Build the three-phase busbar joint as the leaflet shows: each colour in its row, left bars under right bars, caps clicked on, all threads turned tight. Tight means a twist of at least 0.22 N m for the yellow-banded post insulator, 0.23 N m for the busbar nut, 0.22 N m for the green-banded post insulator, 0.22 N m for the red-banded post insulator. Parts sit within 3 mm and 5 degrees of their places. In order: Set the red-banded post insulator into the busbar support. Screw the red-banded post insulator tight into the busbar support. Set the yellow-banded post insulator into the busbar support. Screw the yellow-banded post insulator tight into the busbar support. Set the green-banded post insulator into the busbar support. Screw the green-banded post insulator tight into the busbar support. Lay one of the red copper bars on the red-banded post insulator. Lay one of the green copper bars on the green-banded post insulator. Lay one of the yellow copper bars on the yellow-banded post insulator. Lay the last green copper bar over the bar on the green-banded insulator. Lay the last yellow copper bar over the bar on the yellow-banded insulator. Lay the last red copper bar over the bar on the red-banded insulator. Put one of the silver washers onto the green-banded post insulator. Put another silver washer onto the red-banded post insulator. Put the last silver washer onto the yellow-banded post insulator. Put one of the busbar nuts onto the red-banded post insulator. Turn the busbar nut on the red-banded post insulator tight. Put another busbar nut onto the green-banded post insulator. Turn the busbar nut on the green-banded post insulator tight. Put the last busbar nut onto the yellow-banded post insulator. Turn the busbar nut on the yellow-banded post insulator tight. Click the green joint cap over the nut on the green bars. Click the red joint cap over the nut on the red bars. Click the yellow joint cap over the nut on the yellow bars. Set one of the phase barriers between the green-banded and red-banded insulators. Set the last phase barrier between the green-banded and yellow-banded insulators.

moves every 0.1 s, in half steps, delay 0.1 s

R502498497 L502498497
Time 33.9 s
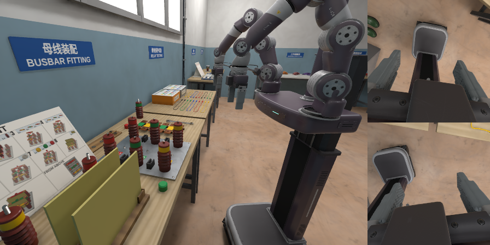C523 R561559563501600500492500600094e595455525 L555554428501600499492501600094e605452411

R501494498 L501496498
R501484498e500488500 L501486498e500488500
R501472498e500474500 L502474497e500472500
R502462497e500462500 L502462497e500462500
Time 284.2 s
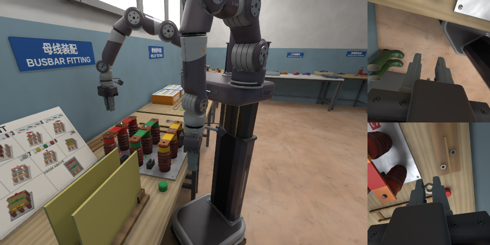C523 R397576477500600500407500537016e440465484 L508594373501600500521500598027e511466376

R538498458500390500500
R539498459500388500500
R540498458500388500500
R539498456499388502500
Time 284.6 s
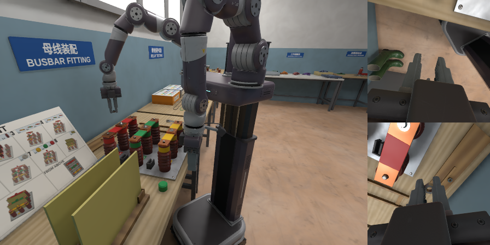C523 R406576466500600501415500447016e444462478 L508594373501600500521500598027e511466376

R539502456500388500500
R539500456500388500500
R543504454500394500500
R545506451500406500500
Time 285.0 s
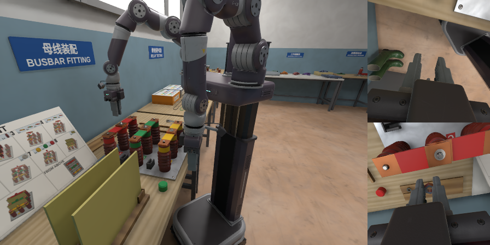C523 R414576457500600501483501402016e448460471 L508594373501600500521500598027e511466376

R538510458498438499500
R529514469498470499500
R516510484497488500500
hold
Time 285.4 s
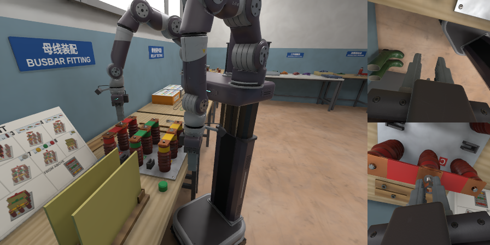C523 R421579448500600500522500403016e451461464 L509594373501600500521500598027e511466376

hold
hold
hold
hold
R501508506503500500500
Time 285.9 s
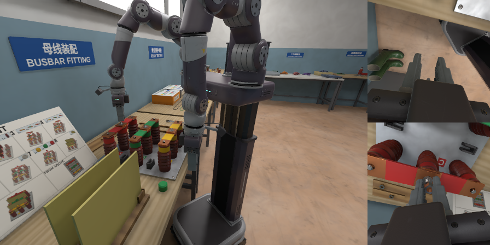C523 R421579448500600500523500403016e451461464 L509594373501600500521500598027e511466376

R501518508
R501518506
R502514504
R502508501
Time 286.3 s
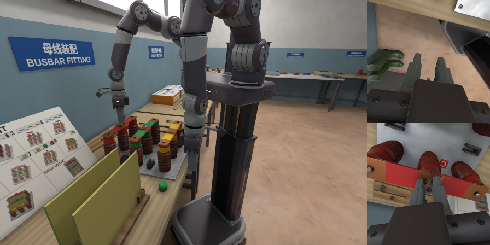C523 R421582449500600501523501403016e450463464 L509594373501600500521500598027e511466376

hold
hold
hold
R501500498500550500500
